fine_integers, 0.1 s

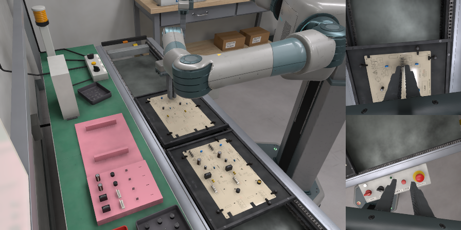R 516 -258 151, 0 0 -100, 2 -100 0, 36. L 547 63 9, 0 0 -100, -84 -54 0, 9. Base. Camera 491 1034 662, 4 -79 -62, -100 -6 1
51606,-25809,15142,-31394,-328,2,3600,54664,6323,884,-27550,15087,-19,923,0,0,0

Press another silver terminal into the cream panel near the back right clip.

51592,-25822,15141,-31397,-325,2,3600,55144,8168,3699,-27544,15080,7,1623,-8,-4,-3
